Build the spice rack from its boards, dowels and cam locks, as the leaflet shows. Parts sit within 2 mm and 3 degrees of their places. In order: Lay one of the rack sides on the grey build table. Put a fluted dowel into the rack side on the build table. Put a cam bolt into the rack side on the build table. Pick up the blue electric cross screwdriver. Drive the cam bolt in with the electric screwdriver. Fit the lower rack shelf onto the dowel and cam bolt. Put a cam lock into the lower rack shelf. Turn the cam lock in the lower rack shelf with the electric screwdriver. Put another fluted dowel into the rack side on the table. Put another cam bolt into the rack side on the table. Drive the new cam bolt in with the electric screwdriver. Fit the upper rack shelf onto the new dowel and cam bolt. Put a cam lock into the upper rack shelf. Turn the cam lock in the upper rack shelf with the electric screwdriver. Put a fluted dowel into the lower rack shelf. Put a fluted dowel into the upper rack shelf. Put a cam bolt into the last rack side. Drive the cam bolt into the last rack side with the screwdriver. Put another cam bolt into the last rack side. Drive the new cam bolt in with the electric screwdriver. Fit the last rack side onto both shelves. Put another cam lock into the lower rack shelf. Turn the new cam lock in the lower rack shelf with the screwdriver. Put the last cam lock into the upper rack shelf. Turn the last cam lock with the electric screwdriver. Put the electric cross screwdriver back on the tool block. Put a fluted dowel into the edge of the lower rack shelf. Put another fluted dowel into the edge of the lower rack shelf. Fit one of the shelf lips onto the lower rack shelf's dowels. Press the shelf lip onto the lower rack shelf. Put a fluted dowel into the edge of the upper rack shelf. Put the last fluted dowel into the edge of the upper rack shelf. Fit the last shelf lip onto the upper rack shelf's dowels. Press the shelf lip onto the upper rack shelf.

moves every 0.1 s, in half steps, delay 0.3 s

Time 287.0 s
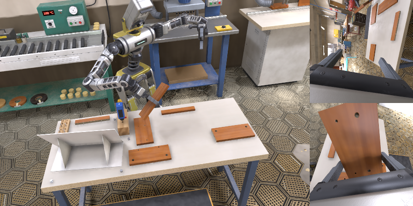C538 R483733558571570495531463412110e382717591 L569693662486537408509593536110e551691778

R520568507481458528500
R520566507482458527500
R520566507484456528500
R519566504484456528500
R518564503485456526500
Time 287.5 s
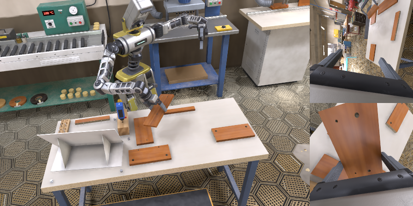C538 R490756560545589506576465445110e400721588 L569693662486537408509593536110e551691778

R515564504487456528500
R515562504486456529500
R513564502485456526500
R509564502486460525500
R506562502491476516500
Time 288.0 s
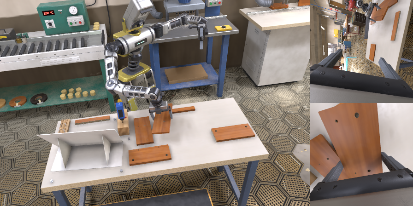C538 R495775561516599506598485488110e418722588 L569693662486537408509593536110e551691778

R506554502
R502540501
R500526500
R500516500
R500512500
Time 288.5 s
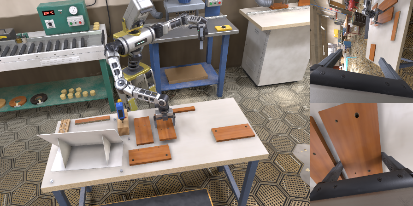C538 R497792561500600500599500512110e432725592 L569693662486537408509593536110e551691778

R500506500
hold
hold
R500502500500500500510
hold
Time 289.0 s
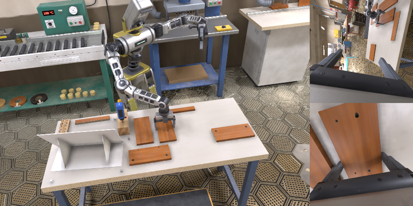C538 R497796561500600500599500512110e434726593 L569693662486536408509593536110e551691778

hold
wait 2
R499498502
R500496500
R500494500
R500492500
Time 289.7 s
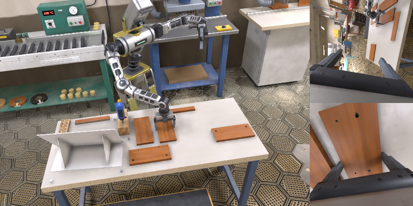C538 R497796561500600500599500512110e434726593 L569693662486536408509593536110e551691778

R500492500
R501490498
R501492498
R500492500
R500494500
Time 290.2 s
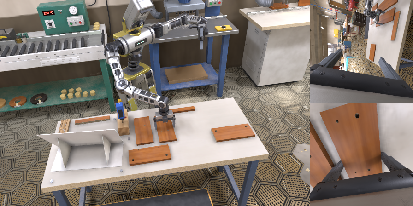C538 R497794561500600500599500512110e433726593 L569693662486536408509593536110e551691778

R502494501
R502492501
R500490500
R500486500
R500478500
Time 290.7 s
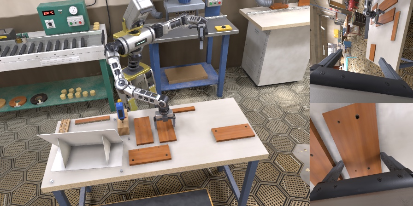C538 R497793561500600500599500512110e433725592 L569693662486536408509593536110e551691778

R500472500
R500478500
R497490500
hold
hold
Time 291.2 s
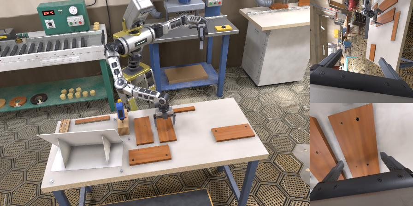C538 R497787561500600499599500512110e432723591 L569693662486536408509593536110e551691778

hold
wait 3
R502476501
R502450501
R500430497
R498420499
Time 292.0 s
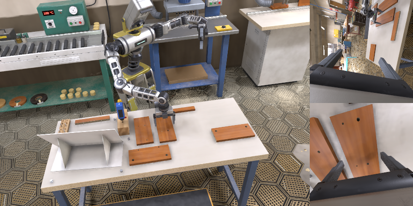C538 R497786562500600500599500512110e431723591 L569693662486536408509593536110e551691778

R500426500e497478490
R500444500
R500470500
hold
hold
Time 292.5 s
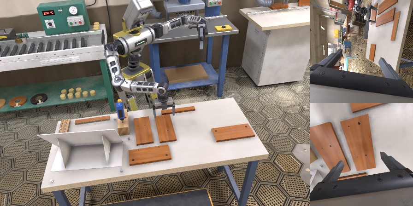C538 R497768561500600499599500512110e429717587 L569693662486536408509593536110e551691778

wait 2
B500500499
B502500494
B505500483
B509500470
R497500498 B513500459
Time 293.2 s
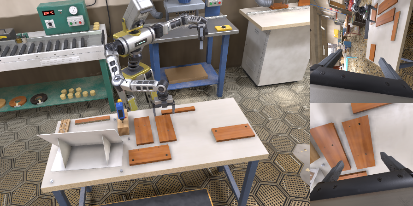C538 R496764561500600500599500512110e429715587 L569693662486536408509593535110e551691778

R497500498 L498500496 B516499449
B518499440
L499500497 B520499434
B522498429
R500500500 B522498426
